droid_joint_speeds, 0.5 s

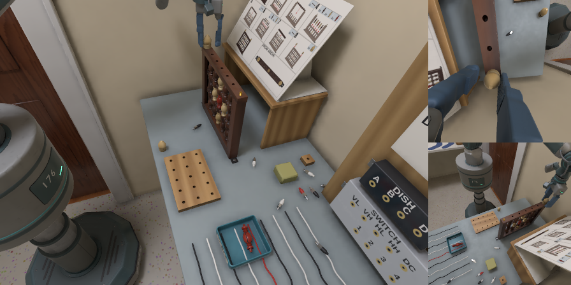R joints -35 52 55 0 73 -49, 614 414 291, 0 -1 -100, -99 10 0, 40. Torso joints 269. Camera 591 -421 690, 6 67 -74, 100 -6 4

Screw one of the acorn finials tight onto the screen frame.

[0.00, -0.10, -0.08, 0.00, 0.18, 0.00, 0.55, 0.000]
